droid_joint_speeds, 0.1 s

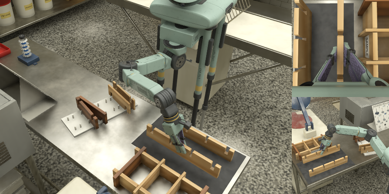R joints 20 101 -77 82 -72 80 -17, 761 320 954, 5 43 -90, 99 -13 0, 15. Torso joints 584. Base. Camera 1515 583 1921, -65 -39 -66, -52 85 1

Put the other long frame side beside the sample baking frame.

[0.03, -0.11, -0.08, 0.10, -0.09, -0.11, 0.02, 1.00, 0.000, 0.000, 0.000, 0.00]
